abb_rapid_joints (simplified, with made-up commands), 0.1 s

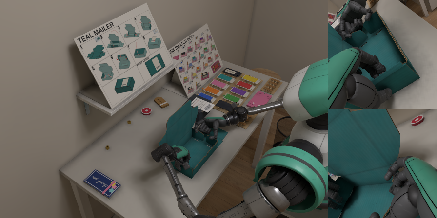R joints 33 58 -58 104 133 -9 -2, 486 -80 63, -1 94 -34, 100 0 -3, 44, tips 15 4 112, 15 82 113, 6 44 74, -10 40 66, -21 39 60. L joints 40 37 -36 93 84 -79 -60, 469 111 36, 0 -8 -100, 1 100 -8, 14, tips 15 -32 124, 22 -61 123, 5 -61 123, -11 -47 68, -21 -39 54. Torso joints 254. Base. Camera -14 855 1112, 47 -60 -64, -80 -60 -1
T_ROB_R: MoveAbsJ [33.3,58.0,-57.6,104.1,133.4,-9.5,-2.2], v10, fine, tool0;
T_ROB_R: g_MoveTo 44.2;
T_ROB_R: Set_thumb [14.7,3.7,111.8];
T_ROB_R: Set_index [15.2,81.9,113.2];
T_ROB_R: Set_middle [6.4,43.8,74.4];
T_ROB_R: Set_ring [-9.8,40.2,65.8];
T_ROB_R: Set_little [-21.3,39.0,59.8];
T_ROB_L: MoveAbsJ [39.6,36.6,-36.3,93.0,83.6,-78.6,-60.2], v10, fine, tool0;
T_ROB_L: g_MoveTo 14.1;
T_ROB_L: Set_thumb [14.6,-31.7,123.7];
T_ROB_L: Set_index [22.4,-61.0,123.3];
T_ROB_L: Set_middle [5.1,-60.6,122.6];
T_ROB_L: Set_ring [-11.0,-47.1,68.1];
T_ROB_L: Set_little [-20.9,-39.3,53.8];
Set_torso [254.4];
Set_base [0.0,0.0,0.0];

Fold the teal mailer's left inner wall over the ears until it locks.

T_ROB_R: MoveAbsJ [31.6,56.4,-56.7,102.4,133.9,-10.5,-3.3], v150, fine, tool0;
T_ROB_R: g_MoveTo 47.0;
T_ROB_R: Set_thumb [7.5,2.8,111.0];
T_ROB_R: Set_index [9.9,85.3,112.5];
T_ROB_R: Set_middle [6.4,43.8,74.5];
T_ROB_R: Set_ring [-9.6,40.3,64.9];
T_ROB_R: Set_little [-21.0,39.0,59.9];
T_ROB_L: MoveAbsJ [35.8,36.9,-31.3,90.2,90.8,-76.5,-66.2], v200, fine, tool0;
T_ROB_L: g_MoveTo 0.0;
T_ROB_L: Set_thumb [19.1,-65.4,107.7];
T_ROB_L: Set_index [22.2,-52.2,120.3];
T_ROB_L: Set_middle [5.1,-53.1,118.9];
T_ROB_L: Set_ring [-10.7,-44.3,62.1];
T_ROB_L: Set_little [-20.9,-40.3,51.8];
